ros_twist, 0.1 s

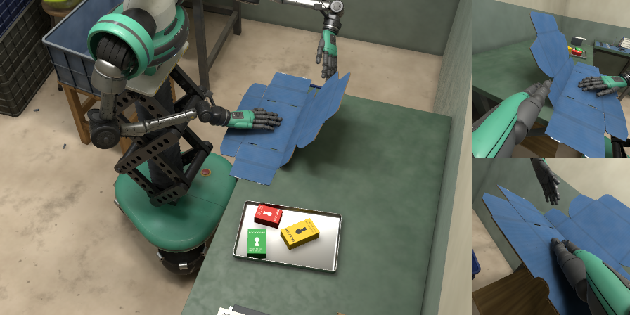R 371 -10 802, 31 17 -93, 79 49 36, 30, tips 55 104 74, 27 144 96, 4 154 101, -18 145 97, -40 123 85. L 476 276 913, -52 -47 -71, -69 73 2, 29, tips 56 -104 74, 27 -143 97, 5 -153 102, -18 -145 98, -40 -123 85. Base. Camera 920 -1360 2409, -27 58 -77, 92 39 -3

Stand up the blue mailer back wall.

right_twist: {linear: {x: 0.000, y: 0.000, z: 0.000}, angular: {x: 0.00, y: 0.00, z: 0.00}}
right_gripper: {position: 0.015}
right_thumb: {thumb_x: 0.000, thumb_y: 0.000, thumb_z: 0.000}
right_index: {index_x: 0.000, index_y: 0.000, index_z: 0.000}
right_middle: {middle_x: 0.000, middle_y: 0.000, middle_z: 0.000}
right_ring: {ring_x: 0.000, ring_y: 0.000, ring_z: 0.000}
right_little: {little_x: 0.000, little_y: 0.000, little_z: 0.000}
left_twist: {linear: {x: 0.010, y: 0.014, z: -0.044}, angular: {x: 0.35, y: -0.73, z: -0.06}}
left_gripper: {position: 0.029}
left_thumb: {thumb_x: 0.000, thumb_y: 0.000, thumb_z: 0.000}
left_index: {index_x: 0.000, index_y: 0.000, index_z: 0.000}
left_middle: {middle_x: 0.000, middle_y: 0.000, middle_z: 0.000}
left_ring: {ring_x: 0.000, ring_y: 0.000, ring_z: 0.000}
left_little: {little_x: 0.000, little_y: 0.000, little_z: 0.000}
cmd_vel: {linear: {x: 0.000, y: 0.000}, angular: {z: 0.00}}
